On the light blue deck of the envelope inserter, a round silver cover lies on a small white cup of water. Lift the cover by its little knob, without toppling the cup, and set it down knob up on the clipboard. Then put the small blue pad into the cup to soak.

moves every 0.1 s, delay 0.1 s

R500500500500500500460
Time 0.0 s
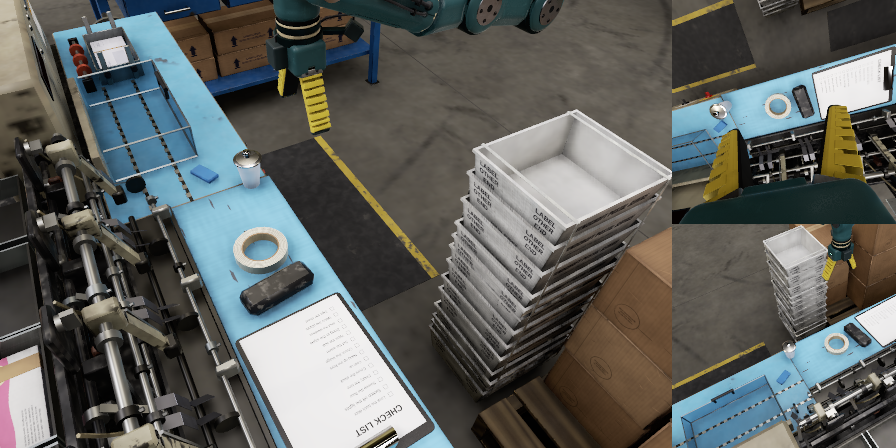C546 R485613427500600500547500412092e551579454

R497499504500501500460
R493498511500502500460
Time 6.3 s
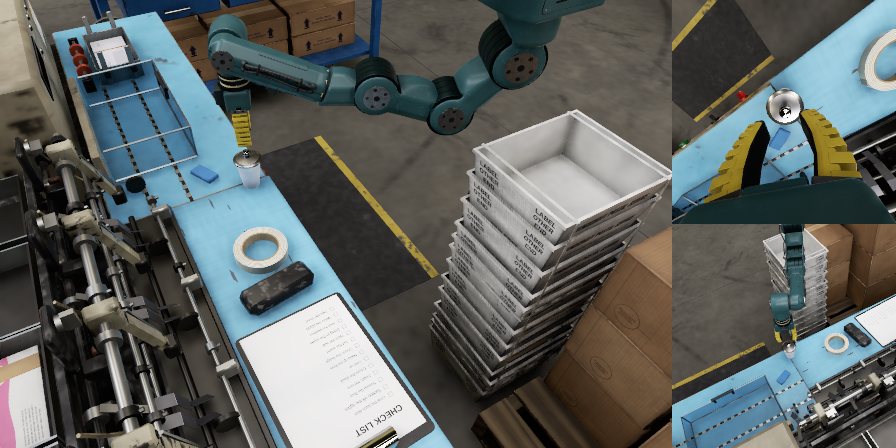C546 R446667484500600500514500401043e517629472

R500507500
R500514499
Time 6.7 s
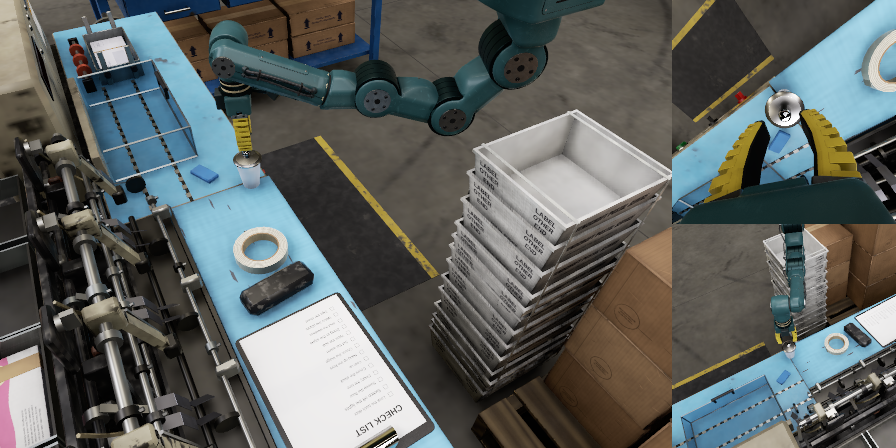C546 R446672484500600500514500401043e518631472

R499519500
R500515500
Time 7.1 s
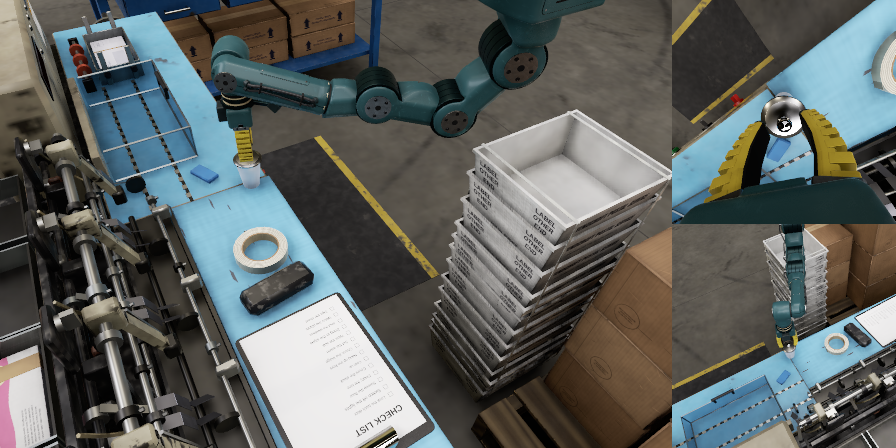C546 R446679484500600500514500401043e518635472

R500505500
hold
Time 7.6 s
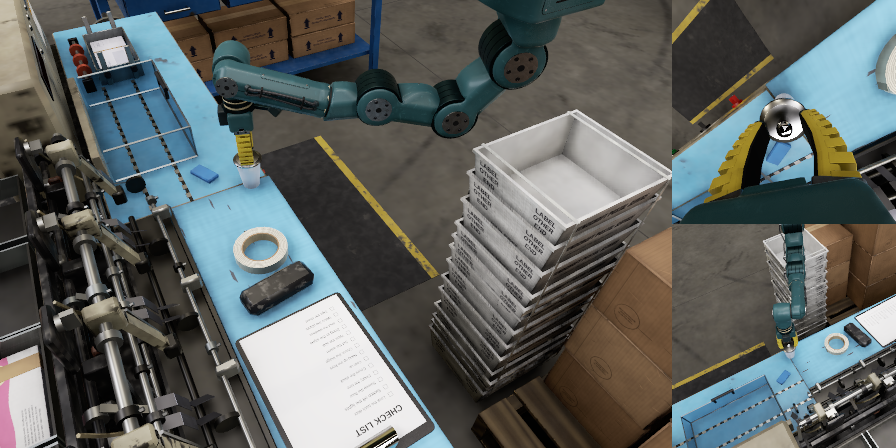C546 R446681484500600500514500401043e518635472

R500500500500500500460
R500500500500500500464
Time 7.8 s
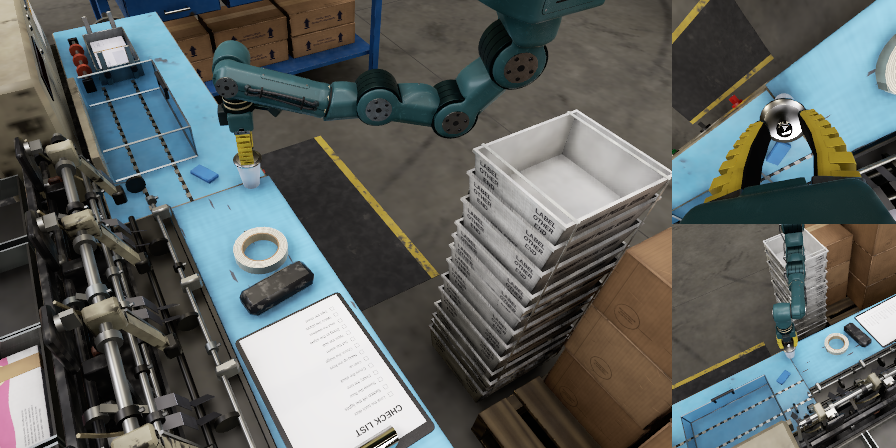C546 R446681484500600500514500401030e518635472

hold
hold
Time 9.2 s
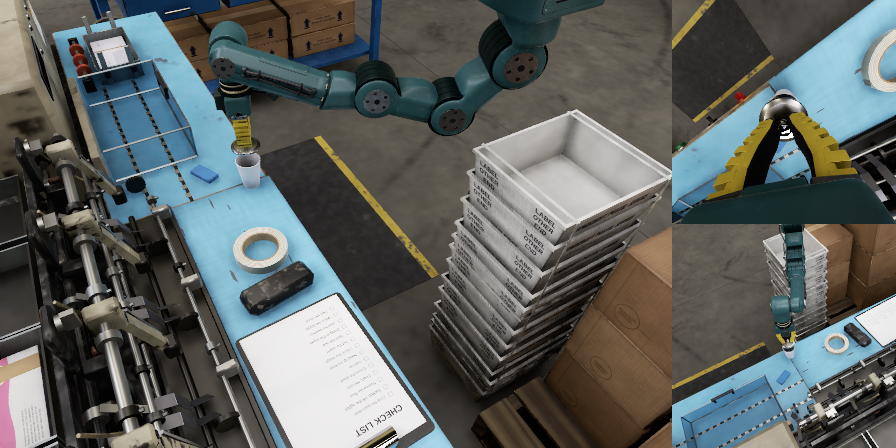C546 R446671483500600500515500401012e518631472

R512503467500494500500
R515503458500493500500
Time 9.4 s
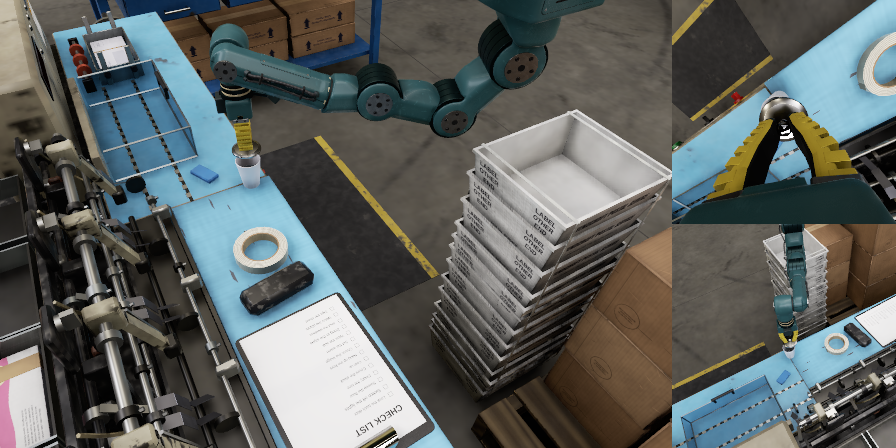C546 R447671478500600500518500402012e520633469

R517504451500492499500
R517503449500491499500
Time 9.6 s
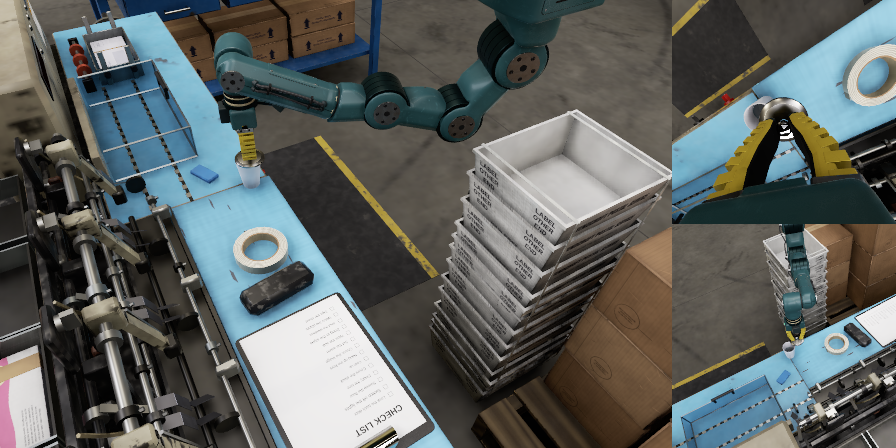C546 R452672466500600500525500403012e524636464

R517503449500490499500
R518503449500490499500
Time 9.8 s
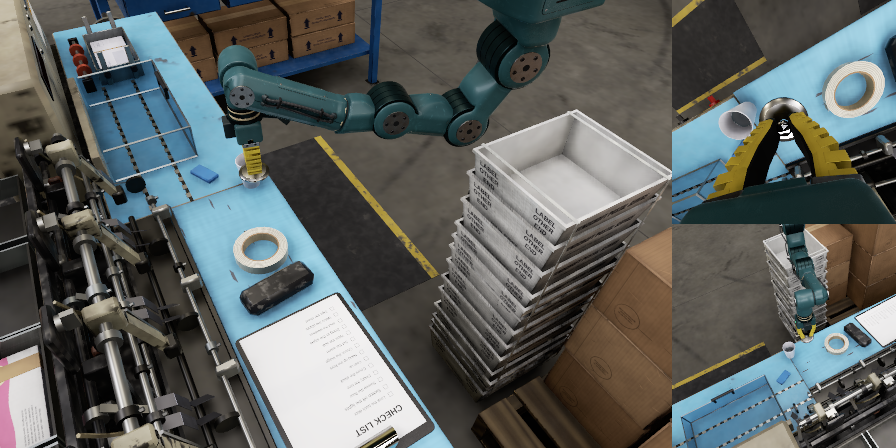C546 R456673455500600501532501405012e527638459

R518503449499491500500
R518503449499491500500
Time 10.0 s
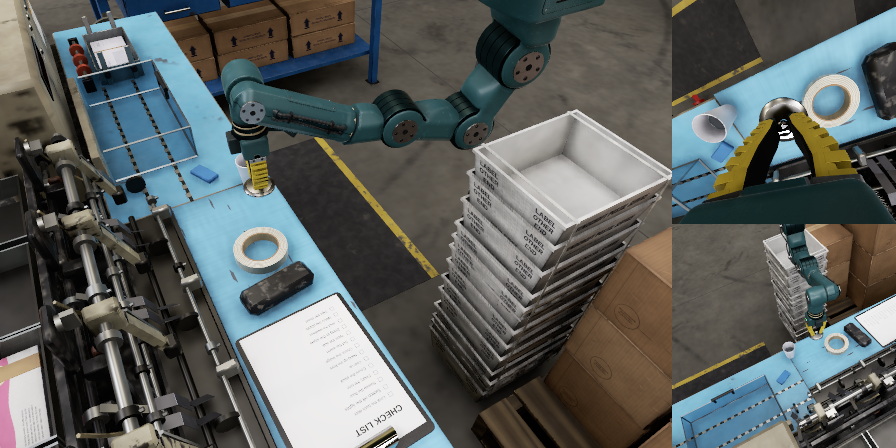C546 R459673446500600501537501407012e530639455

R518503449499491500500
R517503448500491499500
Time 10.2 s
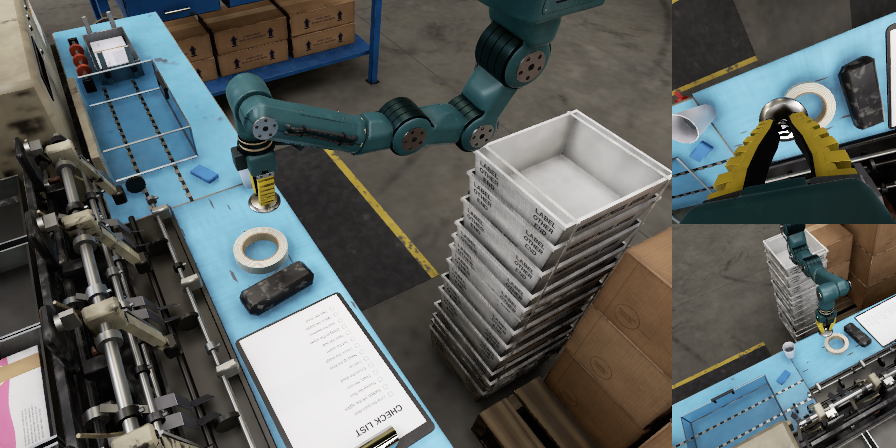C546 R463674435500600501544501410012e532640450

R518503449500491499500
R518503449499491500500
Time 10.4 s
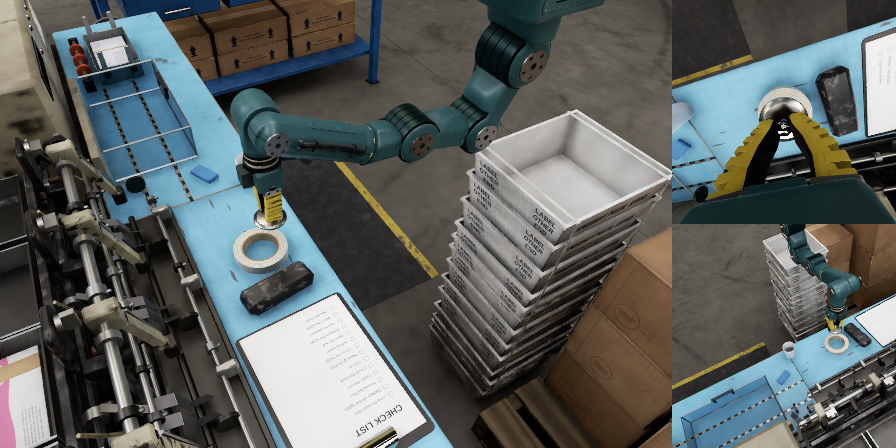C546 R467674424500600501550501413012e534639445

R518503449499491500500
R517504449499490500500
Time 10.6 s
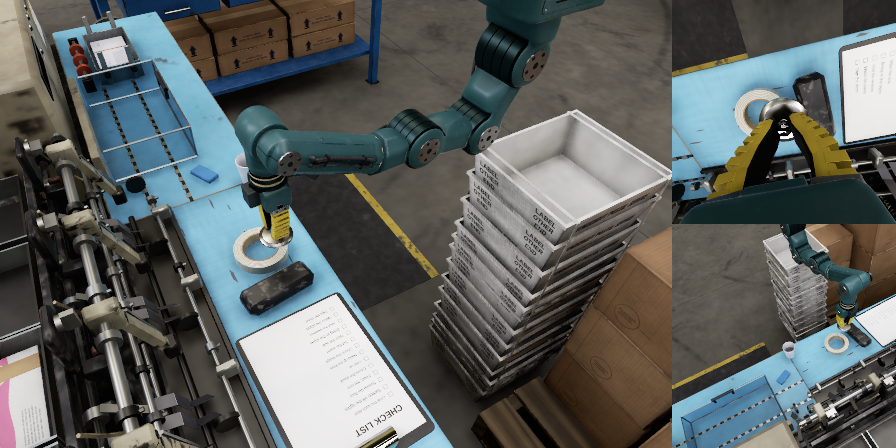C546 R471675413500600501555500417012e536639440

R517504448499490500500
R518506449499491500500
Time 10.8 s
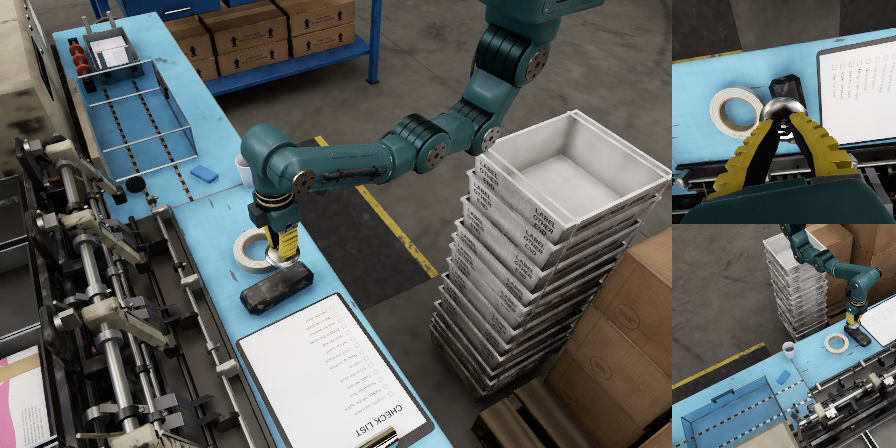C546 R474676402500600501562500421012e538638435

R517510450500492500500
R516517453500492500500
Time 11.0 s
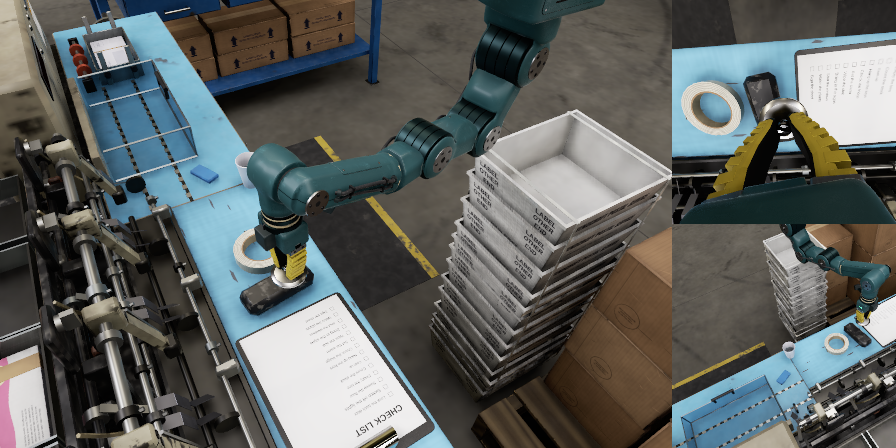C546 R479678388501600501568500426012e539636429

R514527459499494500500
R512535466499496501500
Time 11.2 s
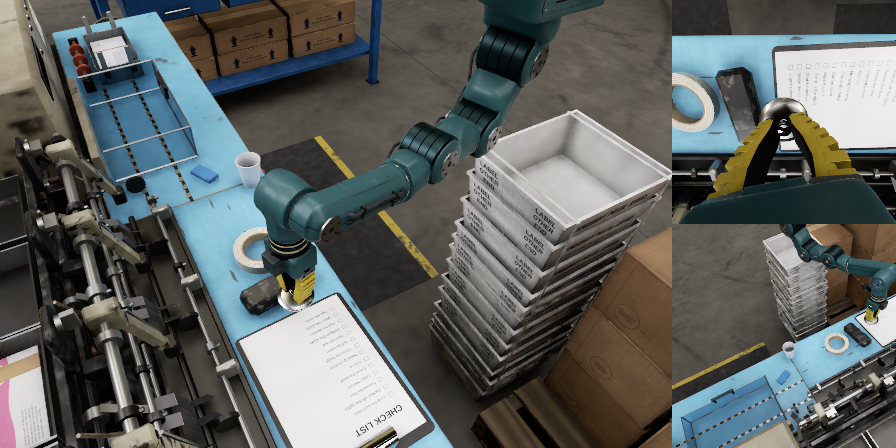C546 R482682381501600501571500429012e540635425

R508535478499497501500
R504530488e503513496
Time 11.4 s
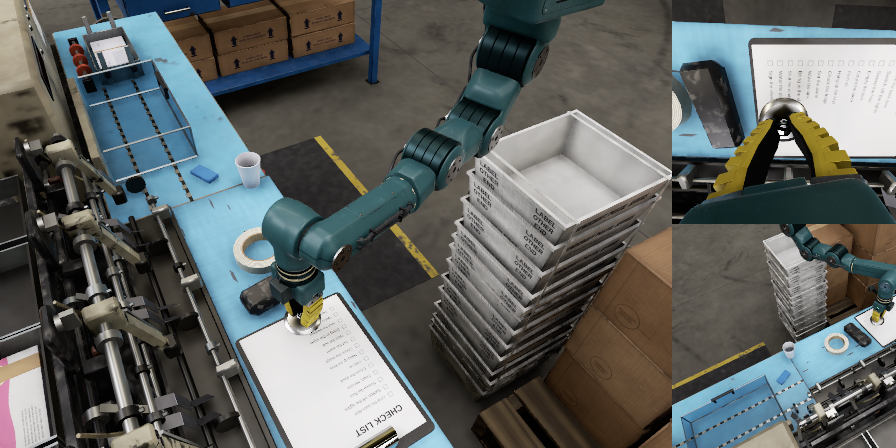C546 R485691373500600501573501431012e541636422

R500523496499500500500
R500516499
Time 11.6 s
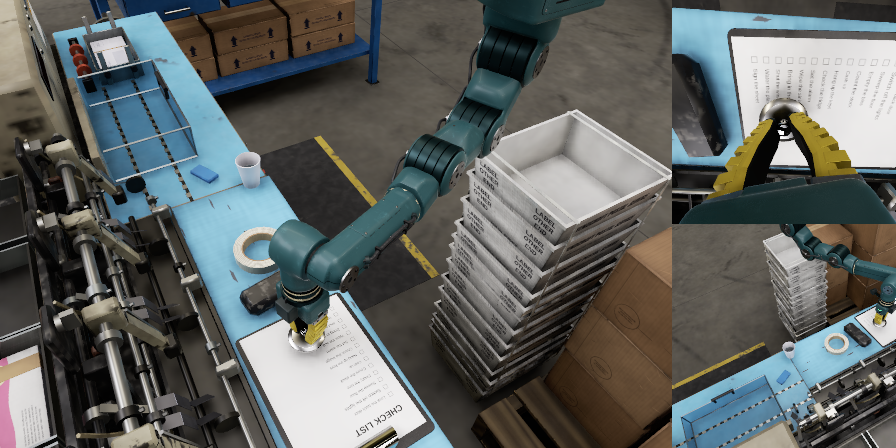C546 R485696372500600501573500432012e541639421

R499506499
R500503500500500500536
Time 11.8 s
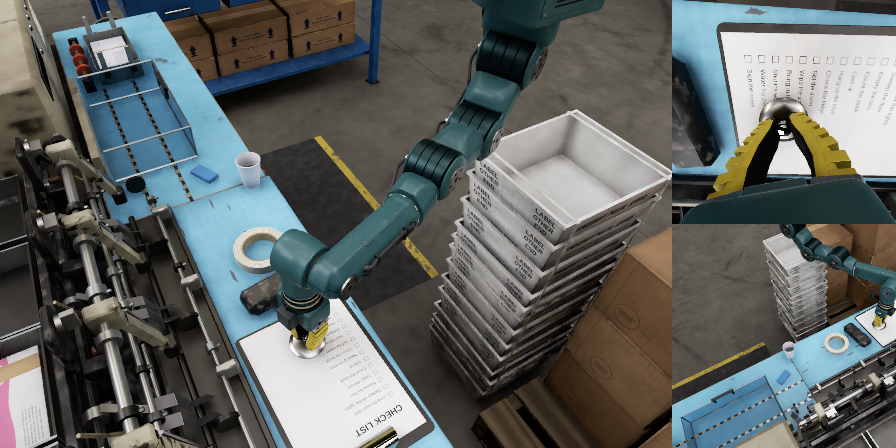C546 R485698372500600500573500432012e541639421

R500503501
hold
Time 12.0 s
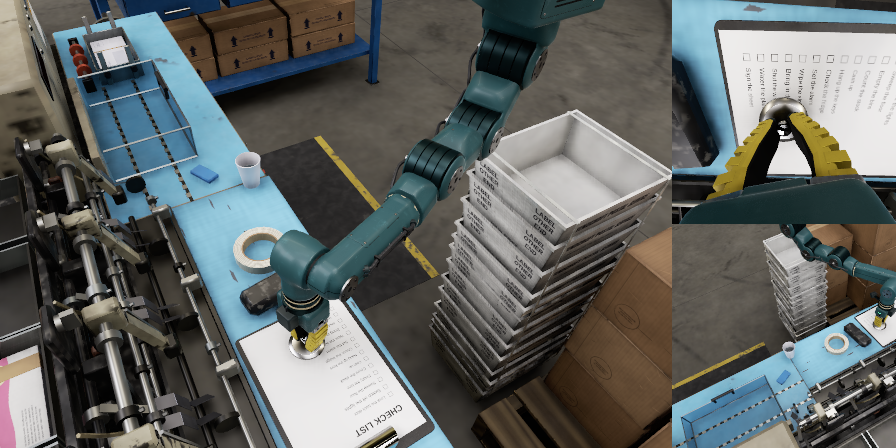C546 R485699372500600500573500432018e541639421

hold
hold
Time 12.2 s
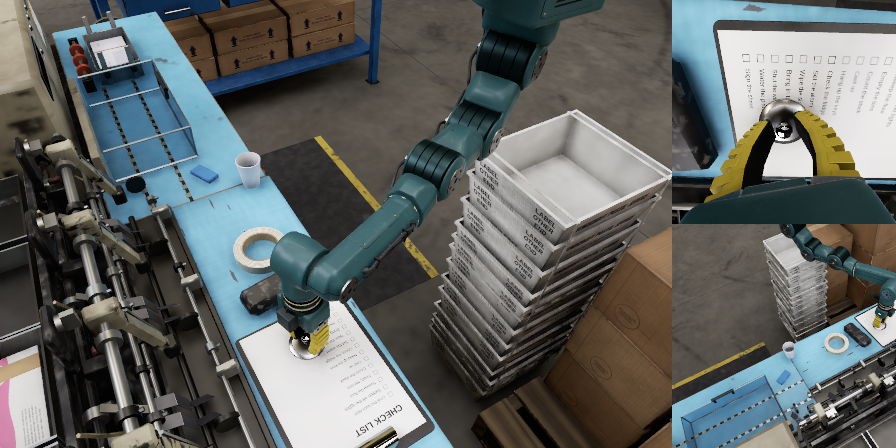C546 R485699372500600500573500432041e541639421

hold
hold
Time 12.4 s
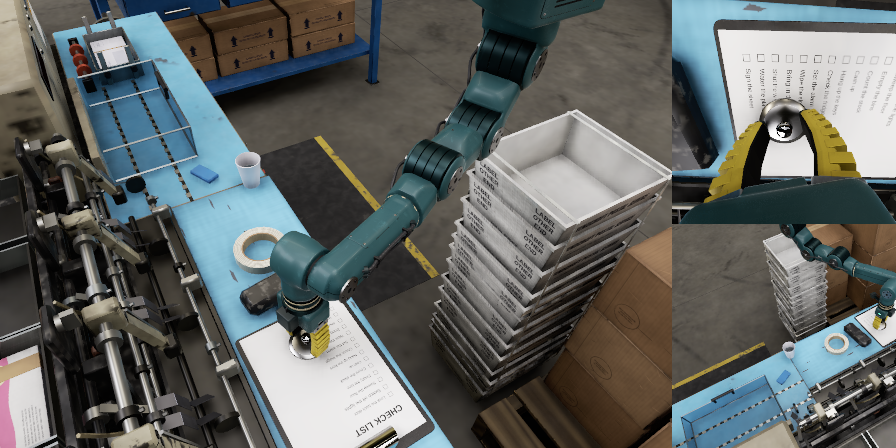C546 R485699372500600500573500432043e541639421

hold
R500491500
R499480503500499500507
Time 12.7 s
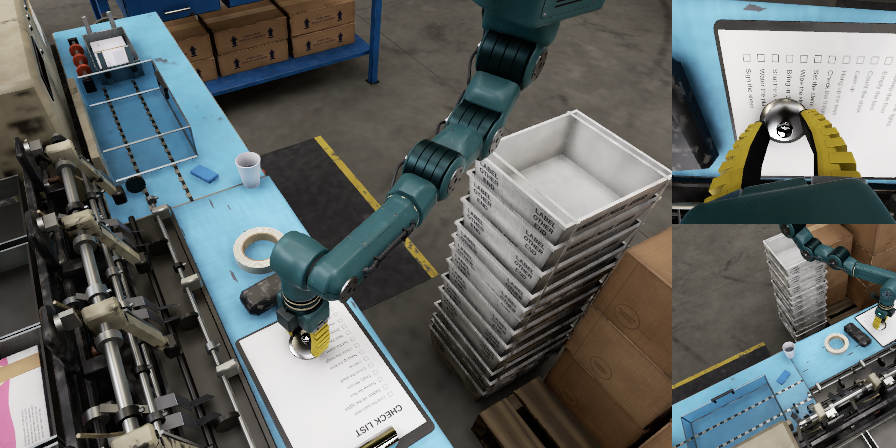C546 R485698372500600500573500432043e541639421

R493471513501497500500
R487468525502494500500
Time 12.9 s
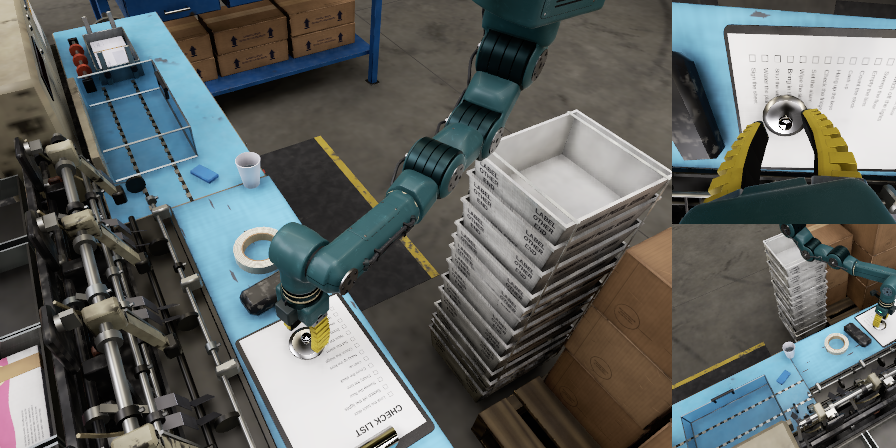C546 R484691374500600501574500433051e541638422

R481469535502490500500
R478473541503488500500
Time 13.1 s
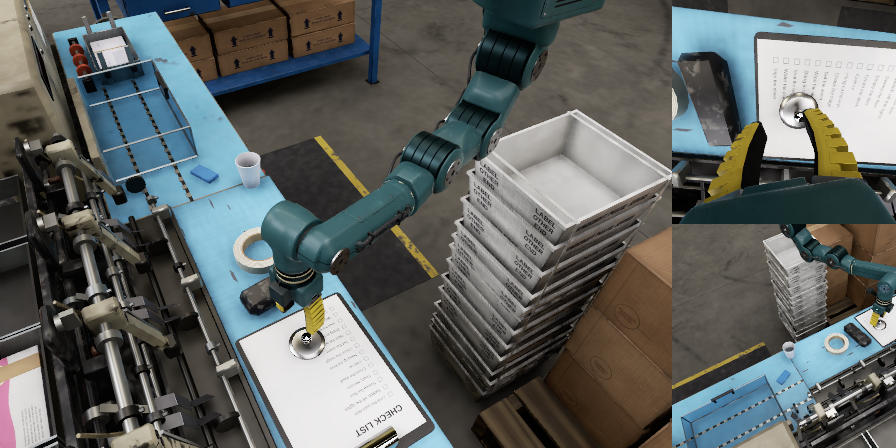C546 R480684381500600502579501438051e539637426

R477477545504486500500
R476479546504484500500
